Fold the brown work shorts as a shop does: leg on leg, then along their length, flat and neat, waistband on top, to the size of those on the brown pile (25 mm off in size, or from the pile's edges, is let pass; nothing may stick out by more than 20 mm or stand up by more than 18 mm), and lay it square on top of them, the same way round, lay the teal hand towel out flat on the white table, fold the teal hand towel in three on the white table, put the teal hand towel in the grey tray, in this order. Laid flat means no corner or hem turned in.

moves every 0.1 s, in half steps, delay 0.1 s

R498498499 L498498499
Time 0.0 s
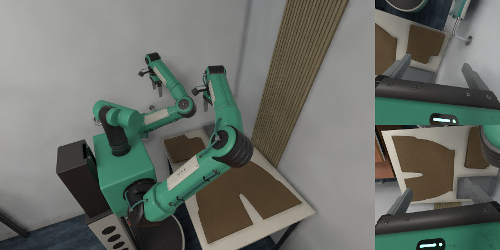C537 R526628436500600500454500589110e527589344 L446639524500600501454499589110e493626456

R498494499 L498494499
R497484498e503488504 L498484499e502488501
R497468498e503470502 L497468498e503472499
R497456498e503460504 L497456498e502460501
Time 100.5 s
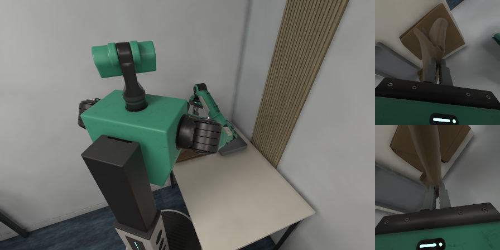C537 R508690536484598514411479541008e549667446 L486690488493594532411480542008e404660498

hold
hold
hold
hold
hold
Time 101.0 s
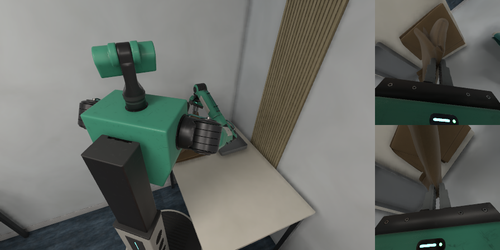C537 R508690536484598514411479541008e549667446 L486690488493594532411480542008e404660498

hold
hold
R505496491502504501500 L495496497502506501500e493488508
R512496484502510501500 L490496497501510503500e489478515
R514496478501514503500 L489496496501512503500e488474516
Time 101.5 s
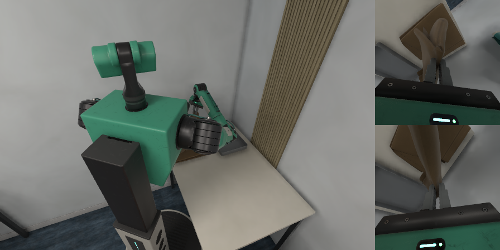C537 R509690536484598515412479542008e550668446 L485690488494594533412479543008e403659498

R513496480503514504500 L489496496503514502500e486472517
R513496480503514502500 L488496498503514502500e486470517
R514496478502516501500 L487496499503514504500e486470517
R513494477501516503500 L487496499501516503500e484470516
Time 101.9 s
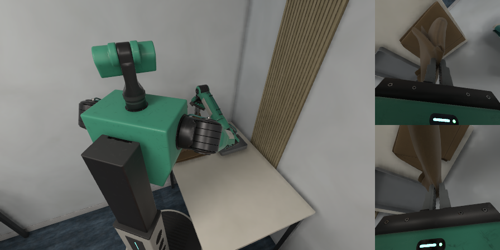C537 R512689532484597518417476551008e553671441 L483689487495594535417477551008e401653502

R512496479503516504500 L484496500501518503500e481466517
R513496480503518504500 L485496503503518504500e479458521
R513496480503518504500 L485496503503518504500e484450521
R510496483503518504500 L485496503503518504500e484444521
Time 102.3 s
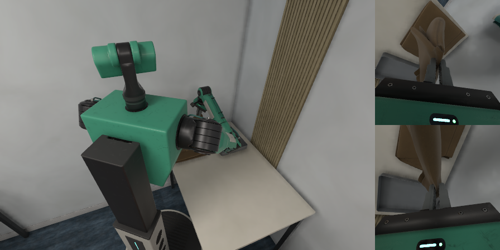C537 R515689527484596521425474561008e555675436 L480689488498593537425474561008e397646506

R508496486503520504500 L485496506503518504500e482446520
R506496490503520504500 L483496509503520504500e479460513
R503496490503520504500 L485496510503520504500e477474508
R501498494507520504500 L485496510506518506500e484482505
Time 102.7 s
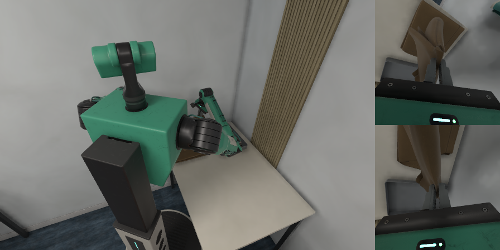C537 R517689525484595526436470571008e555678432 L477689490500592539436471571008e393635510

R499498497510516506500 L486496513510516506500
R499498497510514506500 L485498515512516507500
R497496498512516507500 L486498517512514507500
R496498500514516508500 L484498521512514507500
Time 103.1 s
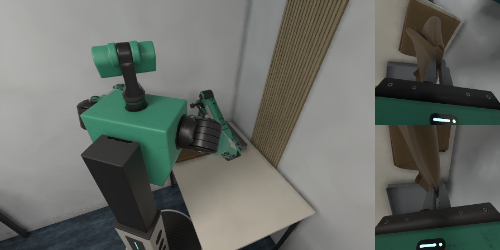C537 R517689524484593533447464576008e554681428 L474689493502590544447463576008e390632511

R494498499514514508500 L481498522514514508500
R496498500513514505500 L480498523514514508500
R496496500515514506500 L481496526514514508500
R496498500514514508500 L482498529514514508500
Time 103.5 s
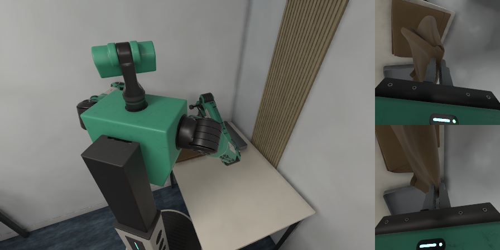C537 R517689524484588544458453578008e553685423 L470689499502585553458453578008e387628511

R495498502512514507500 L483498527512514507500
R495498502512514507500 L483496527512514507500
R495496502515512506500 L482496529514512508500
R494498506517506507500 L483498527517506507500
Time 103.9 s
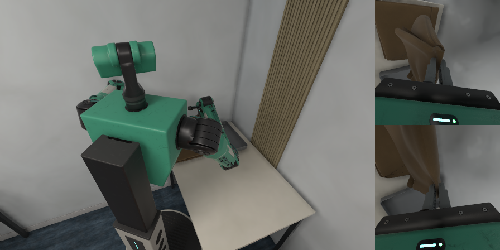C537 R516689525484583554469444577007e550689418 L466689505504580560469444577008e383625512

R493498512518502508500 L485498526518502508500e503490502
R493496517519500506500 L486498529518500508500e505488503
R493496521519500506500 L488498530519500506500e505488503
R490498526519500506500 L486498529519500506500e503492502
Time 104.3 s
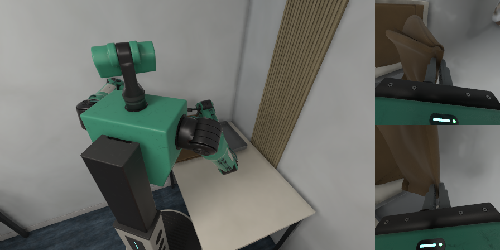C537 R514689528482574565474433569007e548692414 L463689512502572570475433570008e382622512

R486498529519500506500 L486498529518500508500
R487498532517502507500 L486498529517500507500
R486498533517502507500 L489496528515500506500
R486496533518500505500 L489496528515500506500
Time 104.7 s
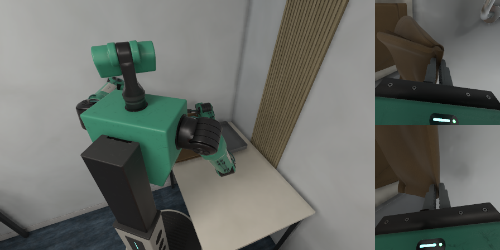C537 R512689535479564574478423560007e545694412 L460689519499562579478423560008e383621512

R489496533516500504500 L490498526515500506500
R489496533513500505500 L490498526516500504500
R487496532513500505500 L490498526515500506500e497512498
R488498530513500505500 L492496523513500505500
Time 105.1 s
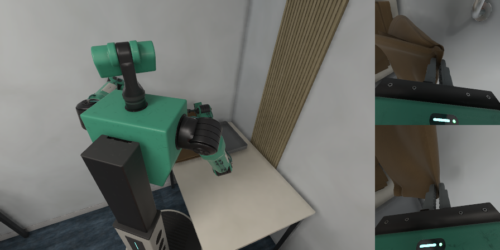C537 R509689543476554581481416551007e541695414 L458689526497552585482416551008e383621512

R489498528511500504500 L494496519511498504500
R494496515508500502500 L496496511
hold
hold
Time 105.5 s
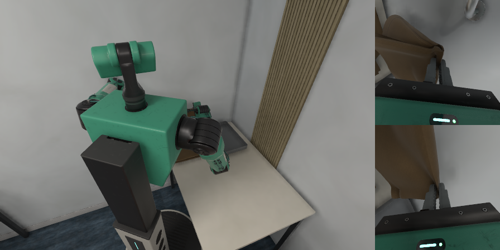C537 R507689549475547584484412544007e538695416 L457689530495546589484412545008e382622512

hold
hold
L499498497
hold
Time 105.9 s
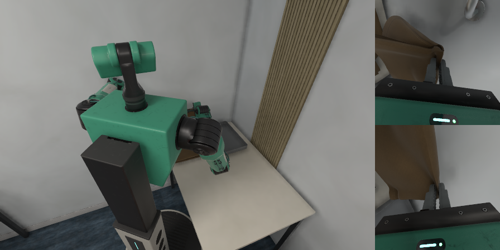C537 R507689549475547585484412544007e538695416 L457689530495546589484412545008e382622512

hold
hold
hold
hold
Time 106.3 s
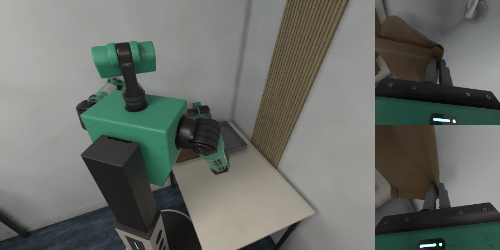C537 R507689549475547585484412544007e538695416 L457689530495546589484412545008e382622512

hold
hold
hold
hold
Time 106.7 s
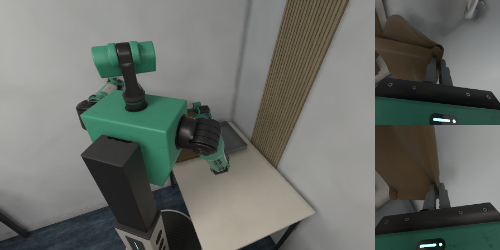C537 R507689549475547585484412544007e538695416 L457689530495546589484412545008e382622512

hold
hold
hold
hold
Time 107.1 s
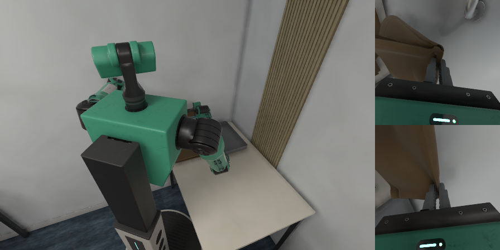C537 R507689549475547585484412544007e538695416 L457689530495546589484412545008e382622512

hold
hold
hold
hold
